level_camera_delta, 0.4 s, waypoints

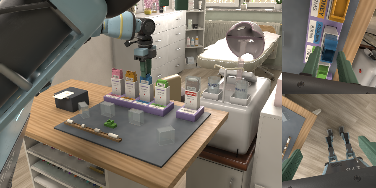R 56 28 529, 0 100 0, 17 0 -99, 110. L 11 368 1176, 0 100 0, 56 0 83, 32. Base. Camera 534, -1 37 93, 100 4 0

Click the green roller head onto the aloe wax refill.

R500500500 L489481488500512500529 B500500500
